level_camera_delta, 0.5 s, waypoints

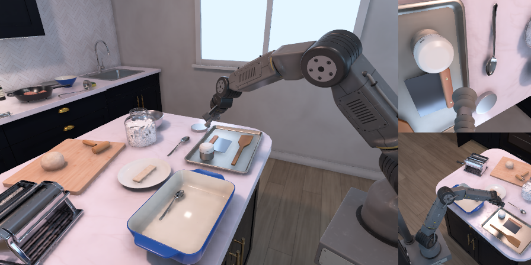R 25 387 875, -38 87 33, -87 -45 18, 40. Base. Camera 542, -1 43 90, 100 2 0

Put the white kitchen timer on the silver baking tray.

R510454492525500528500 B500500500
